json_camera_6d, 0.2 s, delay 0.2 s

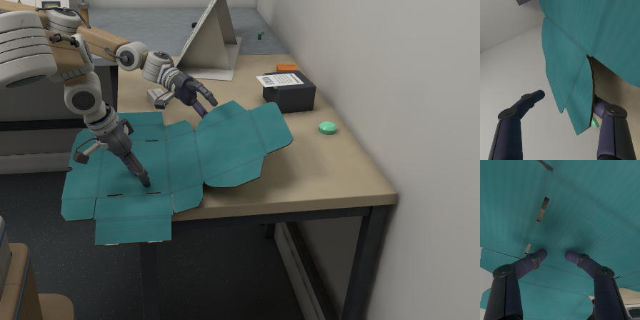R -214 33 1121, 31 68 67, -57 -43 70, 28, tips 0 -29 144, 0 15 142. L -61 -117 1263, 67 54 -51, 12 60 79, 52, tips 0 35 147, 0 -33 147. Base. Camera 636, 5 -85 -52
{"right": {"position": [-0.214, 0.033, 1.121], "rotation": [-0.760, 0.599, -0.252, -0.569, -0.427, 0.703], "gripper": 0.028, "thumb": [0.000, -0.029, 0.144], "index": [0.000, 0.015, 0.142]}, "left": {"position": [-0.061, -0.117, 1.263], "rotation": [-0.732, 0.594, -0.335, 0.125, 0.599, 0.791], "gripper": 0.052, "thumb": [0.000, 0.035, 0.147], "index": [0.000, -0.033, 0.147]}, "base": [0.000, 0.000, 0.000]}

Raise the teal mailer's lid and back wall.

{"right": {"position": [-0.219, 0.039, 1.128], "rotation": [-0.767, 0.589, -0.256, -0.573, -0.447, 0.687], "gripper": 0.058, "thumb": [0.000, -0.036, 0.147], "index": [0.000, 0.039, 0.147]}, "left": {"position": [-0.086, -0.139, 1.243], "rotation": [-0.692, 0.718, -0.073, 0.412, 0.475, 0.777], "gripper": 0.048, "thumb": [0.000, 0.031, 0.145], "index": [0.000, -0.033, 0.147]}, "base": [0.000, 0.000, 0.000]}
